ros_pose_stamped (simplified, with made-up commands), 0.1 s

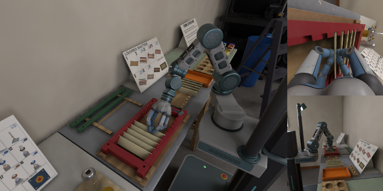R 362 243 45, 2 72 -70, 72 48 51, 7, tips 0 -13 156, 13 0 156, 0 13 156, -13 0 156. Base. Camera 84 774 696, 43 -68 -59, -84 -54 1
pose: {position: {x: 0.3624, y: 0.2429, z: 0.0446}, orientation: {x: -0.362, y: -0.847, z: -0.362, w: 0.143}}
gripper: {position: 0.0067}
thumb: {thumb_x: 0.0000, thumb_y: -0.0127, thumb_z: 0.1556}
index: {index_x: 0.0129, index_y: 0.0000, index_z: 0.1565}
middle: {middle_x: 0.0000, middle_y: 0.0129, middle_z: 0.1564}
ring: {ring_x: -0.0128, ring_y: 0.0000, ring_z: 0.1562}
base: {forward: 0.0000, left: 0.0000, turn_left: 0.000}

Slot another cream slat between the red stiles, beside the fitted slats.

pose: {position: {x: 0.3627, y: 0.2446, z: 0.0425}, orientation: {x: -0.362, y: -0.847, z: -0.363, w: 0.143}}
gripper: {position: 0.0000}
thumb: {thumb_x: 0.0000, thumb_y: 0.0073, thumb_z: 0.1435}
index: {index_x: -0.0208, index_y: 0.0000, index_z: 0.1308}
middle: {middle_x: 0.0000, middle_y: -0.0206, middle_z: 0.1307}
ring: {ring_x: 0.0203, ring_y: 0.0000, ring_z: 0.1321}
base: {forward: 0.0001, left: 0.0000, turn_left: -0.001}
